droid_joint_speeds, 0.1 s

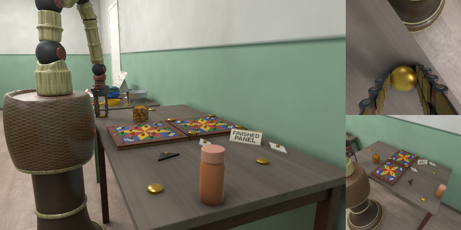R joints -66 5 51 112 0 11 -9, 172 326 23, 0 0 -100, -97 26 0, 42. Torso joints 315. Base. Camera 524 -1207 371, 6 97 -23, 100 -6 0

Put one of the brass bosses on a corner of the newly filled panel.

[0.08, -0.30, -0.14, 0.24, 0.01, 0.21, -0.01, 0.75, 0.000, 0.000, 0.000, 0.00]
